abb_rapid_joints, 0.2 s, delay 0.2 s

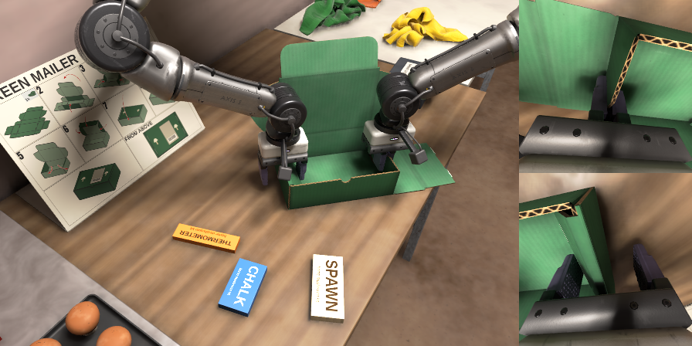R joints 38 35 -108 103 30 -62 -84, 238 -147 836, 0 0 -100, -8 -100 0, 70. L joints 51 19 -126 96 38 -57 -78, 258 82 831, 0 0 -100, -8 -100 0, 3. Torso joints 586. Base. Camera 883 -360 1476, -71 18 -69, 26 97 -1
T_ROB_R: MoveAbsJ [37.8,35.2,-108.0,103.1,29.9,-62.4,-84.1], vmax, fine, tool0;
T_ROB_R: g_MoveTo 70.4;
T_ROB_L: MoveAbsJ [51.5,19.2,-125.7,96.5,38.1,-56.5,-77.9], vmax, fine, tool0;
T_ROB_L: g_MoveTo 2.9;
Set_torso [586.1];
Set_base [0.0,0.0,0.0];

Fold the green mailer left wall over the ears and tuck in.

T_ROB_R: MoveAbsJ [37.3,34.8,-108.2,101.4,29.7,-61.6,-84.4], vmax, fine, tool0;
T_ROB_R: g_MoveTo 44.3;
T_ROB_L: MoveAbsJ [51.1,18.9,-125.7,95.9,38.0,-56.2,-77.9], vmax, fine, tool0;
T_ROB_L: g_MoveTo 0.0;
Set_base [0.0,0.1,0.0];
